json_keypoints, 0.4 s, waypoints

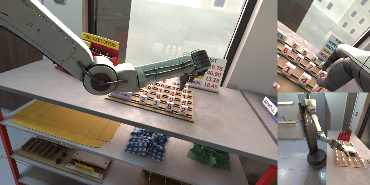R 819 -58 945, 25 22 -94, 72 60 34, 12, tips 19 35 149, 20 78 150, 8 53 89, -13 48 79. Base. Camera 173 -541 1269, 55 70 -46, 82 -56 14
{"arm": {"points": [789.3, -85.2, 1058.4, 807.7, -67.8, 940.0, 830.6, -48.6, 950.6], "thumb": [19.5, 34.6, 148.8], "index": [20.5, 78.0, 150.2], "middle": [8.3, 52.8, 89.2], "ring": [-13.4, 48.2, 79.4]}, "base": [0.0, 0.0, 0.000]}

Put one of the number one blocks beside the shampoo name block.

{"arm": {"points": [802.0, -108.7, 1050.0, 820.8, -92.1, 931.5, 844.1, -72.6, 942.3], "thumb": [19.6, 35.1, 148.8], "index": [20.4, 77.8, 150.2], "middle": [8.3, 52.9, 89.4], "ring": [-13.4, 48.3, 79.0]}}
